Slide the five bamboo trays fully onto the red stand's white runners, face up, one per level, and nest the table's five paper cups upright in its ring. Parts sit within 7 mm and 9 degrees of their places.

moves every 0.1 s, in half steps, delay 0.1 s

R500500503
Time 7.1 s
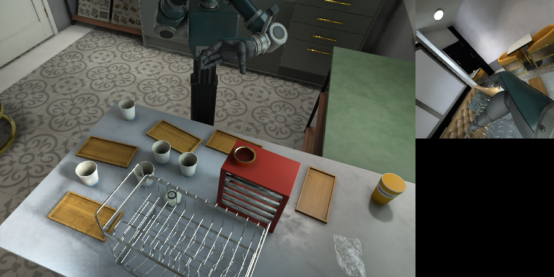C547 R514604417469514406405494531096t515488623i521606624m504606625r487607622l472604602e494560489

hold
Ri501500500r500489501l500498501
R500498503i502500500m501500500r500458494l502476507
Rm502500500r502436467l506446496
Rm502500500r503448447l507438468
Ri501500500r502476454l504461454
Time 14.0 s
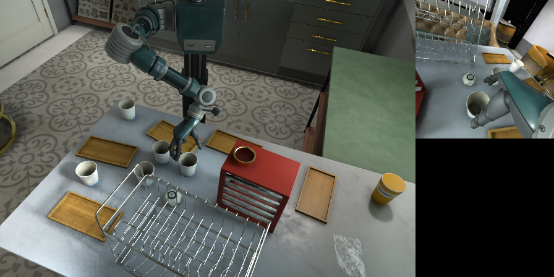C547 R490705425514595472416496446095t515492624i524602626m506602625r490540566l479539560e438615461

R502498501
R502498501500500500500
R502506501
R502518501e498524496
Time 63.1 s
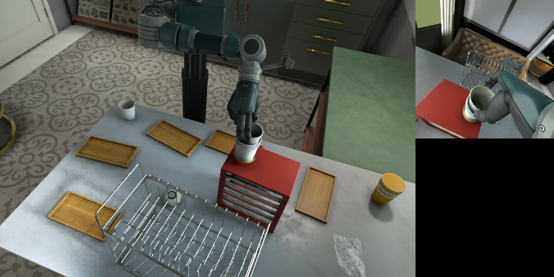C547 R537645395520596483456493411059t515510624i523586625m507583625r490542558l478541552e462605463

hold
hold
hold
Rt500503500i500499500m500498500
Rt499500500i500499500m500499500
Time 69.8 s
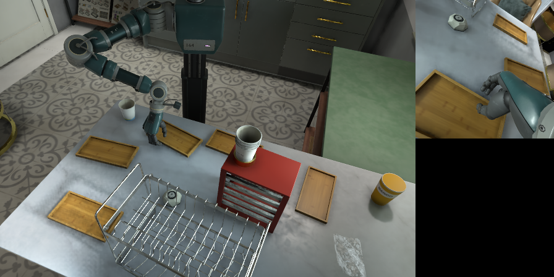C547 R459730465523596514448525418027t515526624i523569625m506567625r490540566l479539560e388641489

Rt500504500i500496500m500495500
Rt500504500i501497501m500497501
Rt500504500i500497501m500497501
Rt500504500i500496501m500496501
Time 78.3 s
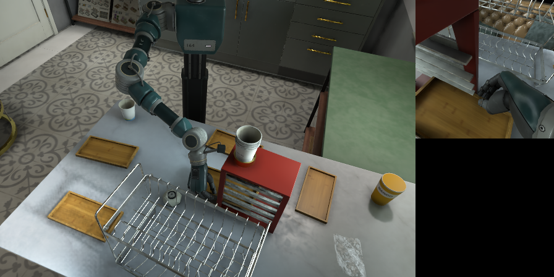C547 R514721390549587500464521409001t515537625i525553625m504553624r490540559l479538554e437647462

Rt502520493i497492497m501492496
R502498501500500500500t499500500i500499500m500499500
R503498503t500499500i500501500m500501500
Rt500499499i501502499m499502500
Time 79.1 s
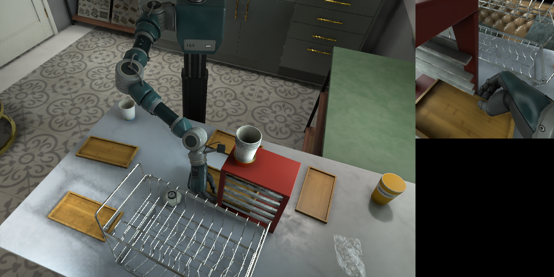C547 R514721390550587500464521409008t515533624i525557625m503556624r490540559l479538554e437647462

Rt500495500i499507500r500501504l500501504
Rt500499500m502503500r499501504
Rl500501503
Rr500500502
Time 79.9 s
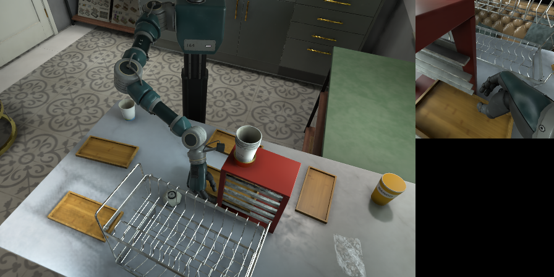C547 R513720390549587499463519409022t515528624i524565625m506565625r490541566l479539559e436646462

R444472555489504506500
R439484574491506508500e421478521
R439500585491506508500
R443514591491504508500
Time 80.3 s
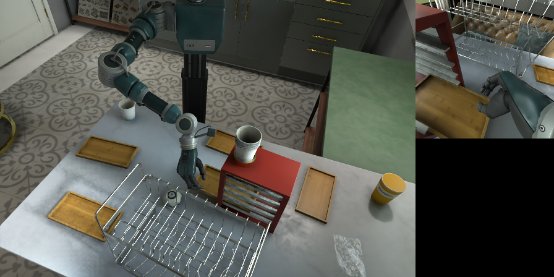C547 R502715401545589491459511409022t515528624i524565625m507565625r490541566l479539559e423642465

R458532582491504508500
R482548564491504508500
R511548536492504506500
R533530508
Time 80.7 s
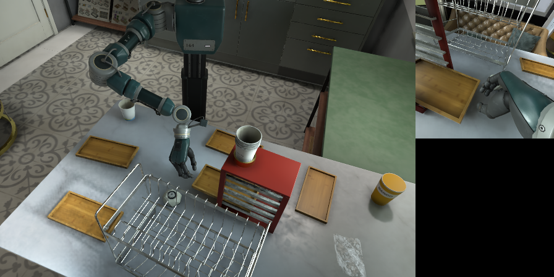C547 R495722415540590483456502410022t515528624i524565625m507565625r490541566l479539559e413645470

R544512486
R548500478
R551498478
R551496478
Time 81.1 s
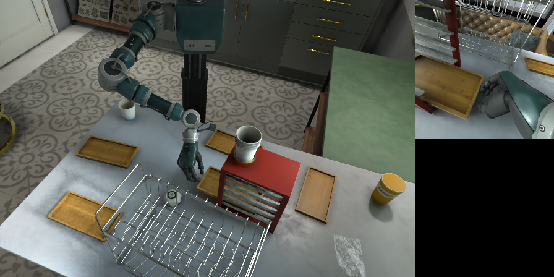C547 R503725412539590482456501410022t515528624i524565625m507565625r490541566l479539559e421649467

R550496479499500502500i499500500
R544496480
R543498500
R542498531
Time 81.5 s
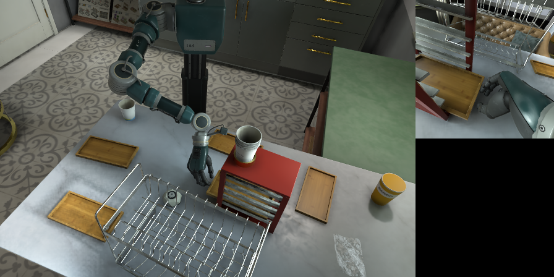C547 R512724408538591482455501410022t515528624i523565625m507565625r490541566l479539559e430650464

R541498541
R533498523i501500500
R524498500
R515498492
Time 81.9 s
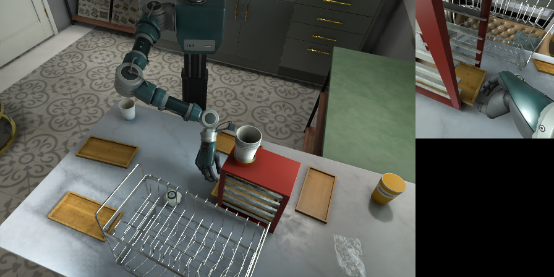C547 R519724413538591481455500410022t515528624i524565625m507565625r490541566l479539559e435652463

hold
R504498501
hold
hold
R486490509t500495500i500506500m500506500
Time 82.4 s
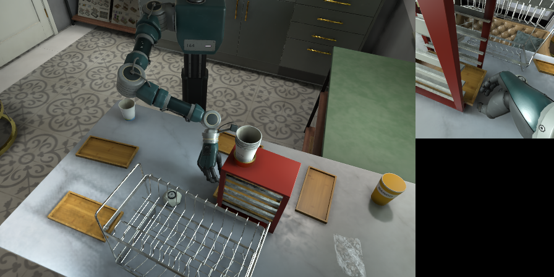C547 R520724412538591482455500410022t515528624i524565625m507565625r490541566l479539559e437652463

R469480518502500501500t500490500i500510500m500510500
R441466528502500504500
R425462535503498508500e428458509
R407464534502496513500m500502500e422450514
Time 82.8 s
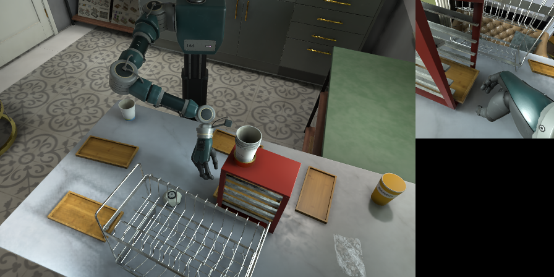C547 R512720416537591482456501410040t515519625i524574625m507574625r490541566l479539559e431649464

R400474530503494515500e417456523
R392484523505494515500
R389492521507494514500
R388498516504496511500
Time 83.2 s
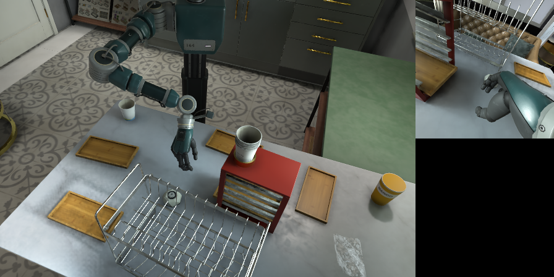C547 R491715421528595486459499409042t515518624i524575625m507575625r490541566l479539559e414640468

R389502515503496508500
R388500514505496507500
R388500514505496504500
R388502516506496502500e424478572
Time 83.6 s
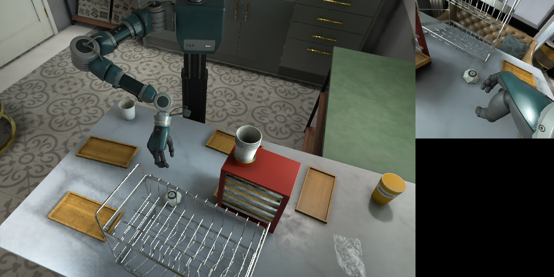C547 R468715424524597490462499408042t515518624i524575625m507575625r490541566l479539559e397636479

R388500516507496501500e429472576
R388498516509496502500
R388498519509496502500
R388500519509494502500
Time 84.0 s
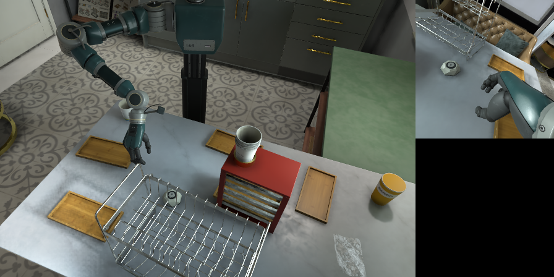C547 R445715427523597495464504407042t515518624i524575625m507575625r490541566l479539559e382631494

R388500519510494501500
R388502519511496502500
R388502519511496502500
R388506519513494503500
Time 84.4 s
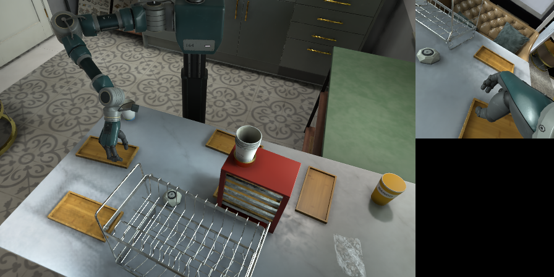C547 R422716431523597503468510406042t515518624i524575625m507575625r490541566l479539559e373629510

R389508518513494503500
R398516517515492505500
R409522516515492505500
R436528513515492505500
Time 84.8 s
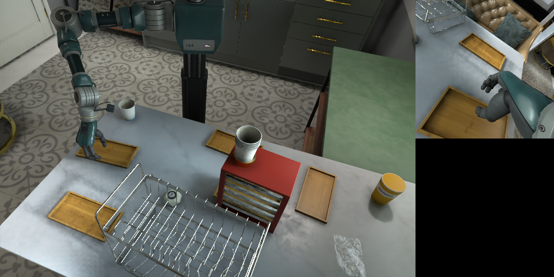C547 R401718435521597513472518406042t515518624i524575625m507575625r490541566l479539559e370629521

R462528507512492505500e505510488
R487520502507494504500e505510488
Re503506497
hold
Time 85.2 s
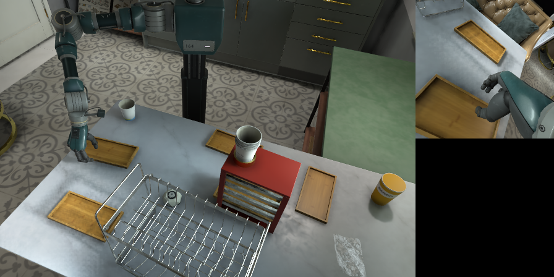C547 R393723436518596521475525406042t515518624i524575625m507575625r490541566l479539559e370630520

hold
hold
R503510503t500506500i500495500m500495500
R502524504
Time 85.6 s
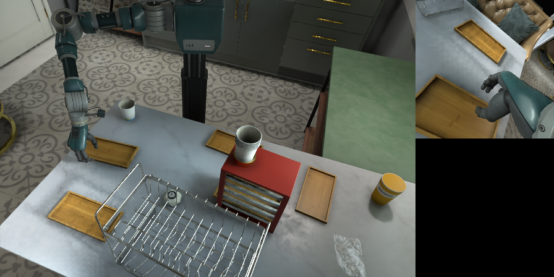C547 R393723436518596520475524406042t515518624i524575625m507575625r490541566l479539559e370630520

R502536507502500501500t500506500i500495500
R502540504t500505500i500495500m500495500
R502536504t500504500i500495500m500495500
R502528504t500504500i500495500m500495500
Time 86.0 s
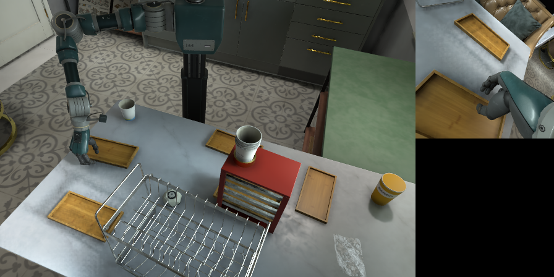C547 R393730437518596521475525406028t515526625i524568625m507569625r490541566l479539559e371632518

R503514503t500505500i500495500m500495500
R502508504t500505500i500495500m500496501
Rt500505500i500496500m500497501
Rt500505500i500495500m500497501
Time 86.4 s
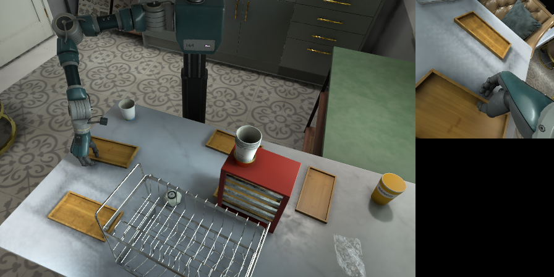C547 R393733436517596520475524406016t515531625i524562625m506561624r490541566l479539559e371633516

Rt500505500i500495500m500496501
R503504508t500505500i500495500
Rt500505500i500495500m500496501
Rt500501500i500495500m500501501
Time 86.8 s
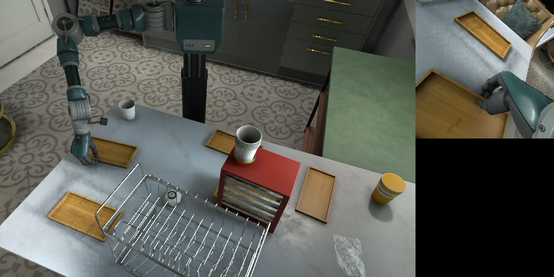C547 R393733436517596520475524406006t515536625i524557625m506557625r490541566l479539559e371633516

Rt500508497i499497499m500498499
Rt502521491i497492496m499493496r500500498l500500498
Rt504533484i496486493m499487493r500500497
Rt505535482i496484492m499485492l501500497
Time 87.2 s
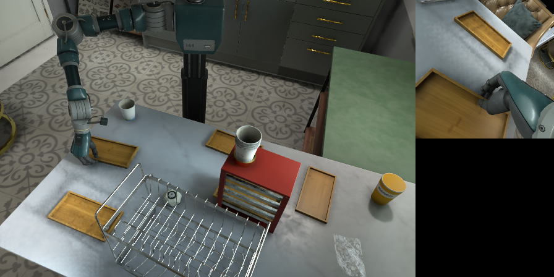C547 R393733436517596521475525406003t515538624i524555625m506556624r490541565l479539558e371633516

Ri497483492r500500497
Rr500500497l501501498
Ri496485493m495485492l500500498
Rr500500497l500500498
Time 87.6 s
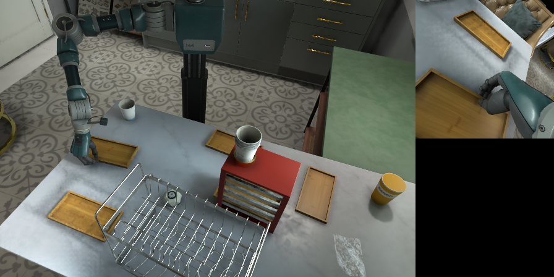C547 R393733437517596521475525406001t517538624i528553624m509555624r490541561l479540556e371633516

Rl500500498
Rr500501498l501498500
hold
hold
Rl501500500
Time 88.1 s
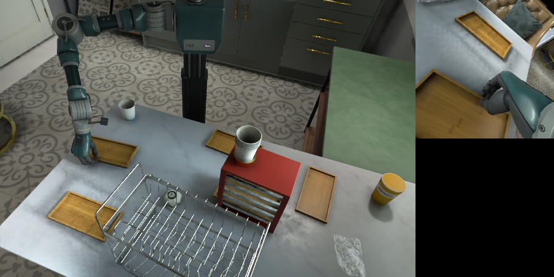C547 R393733436517596521476525406002t513538624i520555625m503555624r490541559l479538555e371633516

hold
Rm502484491
hold
hold
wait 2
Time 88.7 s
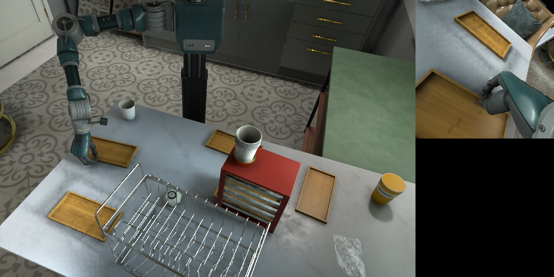C547 R393733436517596521475525406002t515538624i521554624m509555624r490541559l480538554e371633516

R502480504
R502456504
R503432500
R506426502
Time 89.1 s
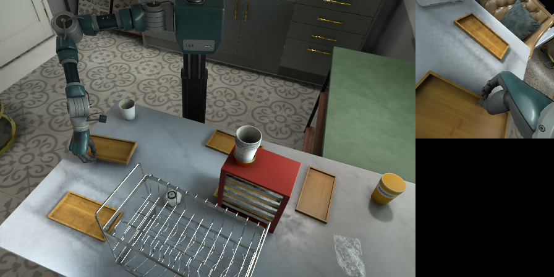C547 R393728437517596521475525406001t514538624i521554624m509555624r490541559l480538554e371632518

R513442498500502500500
R522464496500506500500
R532486491500508500500
R537496487500506500500
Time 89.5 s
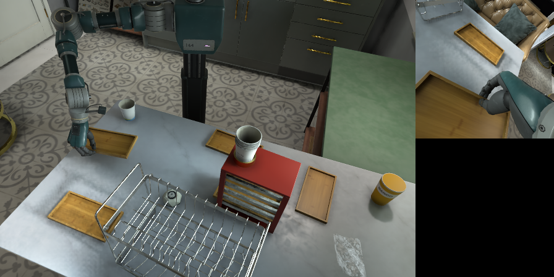C547 R395718436518596520473525407001t514538624i521554624m509555624r490541559l480538554e369630522

R528500492
R514500499500502500500
hold
hold
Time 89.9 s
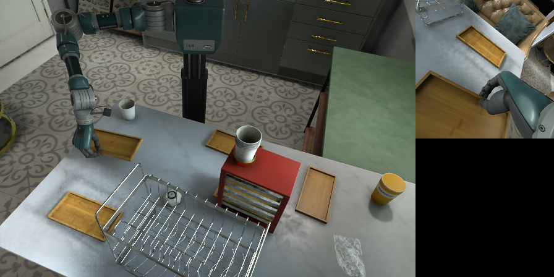C547 R400718434518596520470525408001t514538624i521554624m509555624r490541559l480538554e370630518

hold
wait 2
B500496506
B499488516
B499477529
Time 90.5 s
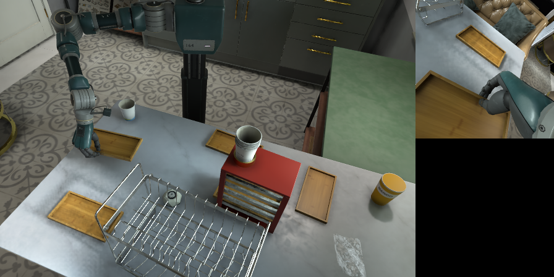C547 R400718434518596520471524408001t514538624i521554624m509555624r490541559l480538554e370630518

B498468540
B498461549
B498457556
B499454559
